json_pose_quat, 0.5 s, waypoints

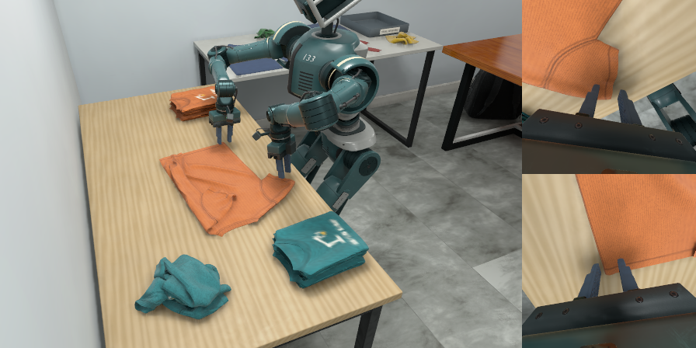R 386 -91 817, 7 1 -100, 99 15 7, 32. L 259 197 820, -7 17 -98, -80 -60 -5, 34. Base. Camera 747 1249 1619, -29 -77 -57, -93 36 0
{"right": {"position": [0.386, -0.091, 0.817], "rotation": [0.025, 0.651, 0.758, 0.025], "gripper": 0.032}, "left": {"position": [0.259, 0.197, 0.820], "rotation": [0.061, -0.891, 0.445, 0.068], "gripper": 0.034}, "base": [0.000, 0.000, 0.000]}

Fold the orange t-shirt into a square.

{"right": {"position": [0.381, -0.091, 0.803], "rotation": [0.024, 0.651, 0.758, 0.025]}, "left": {"position": [0.255, 0.200, 0.808]}}
